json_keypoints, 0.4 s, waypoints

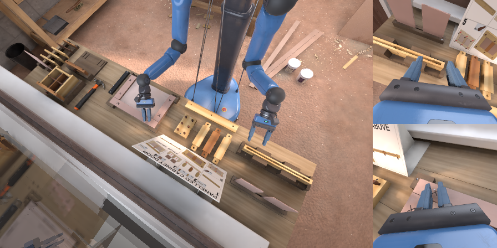R 635 -163 832, 68 39 -62, 51 -86 2, 18. L 471 420 928, 75 16 -64, 21 -98 0, 60. Base. Camera 797 289 1739, -26 -24 -93, -52 85 -7
{"right": {"points": [552.9, -209.8, 905.9, 625.1, -146.7, 831.3, 644.4, -179.3, 832.1]}, "left": {"points": [380.6, 400.0, 1004.5, 479.1, 380.6, 927.5, 462.1, 458.7, 927.7]}, "base": [0.0, 0.0, 0.000]}

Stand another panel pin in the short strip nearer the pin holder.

{"right": {"points": [551.0, -210.8, 930.2, 623.8, -147.8, 856.2, 643.1, -180.4, 857.2]}, "left": {"points": [380.7, 399.7, 1004.2, 479.2, 380.4, 927.2, 462.2, 458.4, 927.4]}}
